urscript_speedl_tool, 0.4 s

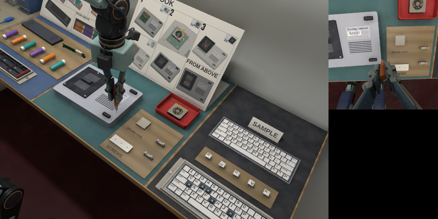R -88 599 605, 1 100 -1, 92 -2 -39, 11. Base. Camera 739, 7 73 68, 100 -9 0

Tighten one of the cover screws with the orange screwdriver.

speedl(in_tool([0.053, -0.193, -0.002, 0.00, 0.00, 0.31]), a=5)
rq_move(244)
set_base([0.000, 0.000, 0.000])
